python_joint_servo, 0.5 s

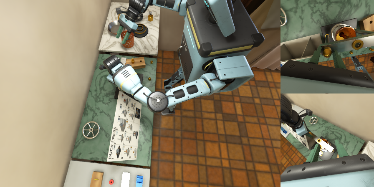R joints 92 38 -61 115 -111 80 37, 498 -88 1203, 54 40 -74, 59 -81 -1, 50. L joints 94 21 -80 74 -98 96 16, 542 118 1037, -1 0 -100, -60 -80 0, 39. Torso joints 508. Base. Camera 427 522 1801, -3 -37 -93, -100 8 0
right.servo_j([1.611, 0.660, -1.067, 2.000, -1.936, 1.405, 0.643])
right.gripper.move(0.050)
left.servo_j([1.634, 0.361, -1.402, 1.293, -1.704, 1.672, 0.280])
left.gripper.move(0.039)
torso.move(0.508)
base.move(0.000, 0.000, 0.000)

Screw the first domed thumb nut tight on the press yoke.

left.servo_j([1.607, 0.358, -1.357, 1.294, -1.737, 1.697, 1.404])
